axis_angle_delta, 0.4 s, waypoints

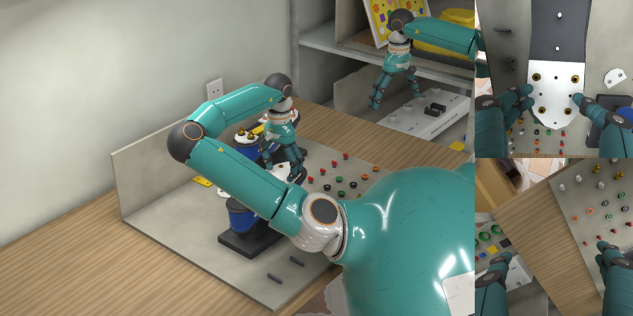R 542 -276 217, 0 0 -100, 0 100 0, 126, tips 0 -75 146, 12 74 147, -12 74 147. L 409 162 168, 0 -1 -100, 91 41 0, 60, tips 0 38 145, 12 -39 146, -12 -38 146. Base. Camera -942 798 1076, 81 -31 -50, -38 -92 -5

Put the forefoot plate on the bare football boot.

right position: 0.0 0.0 0.0
left position: 0.0 0.0 0.0; rotation: 0.50 -0.85 -0.19 0.1; gripper: 3.8; thumb: 0.0 -1.1 -0.1; index: 0.0 1.2 -0.1; middle: 0.0 1.2 -0.1
base: 0.0 0.0 0.0
